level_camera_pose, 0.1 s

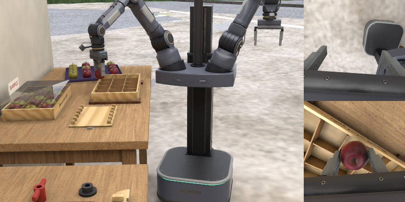R -287 466 1941, 0 100 0, -59 0 81, 54. L 583 327 1921, 0 100 0, -96 0 27, 110. Base. Camera 578, -1 31 95, 100 3 0
R428616735500600500441500581054 L646582730500600500404500527110 B500500500

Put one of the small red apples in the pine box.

R430616721500600500435500576047
